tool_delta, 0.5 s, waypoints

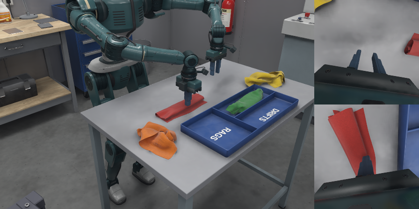R 127 629 1125, 0 100 1, 67 1 -75, 0. L 287 583 1363, 0 100 -1, -74 0 -67, 34. Base. Camera 665, -1 49 87, 100 2 0

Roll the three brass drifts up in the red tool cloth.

R499465490499501500500 L500500500 B500500500
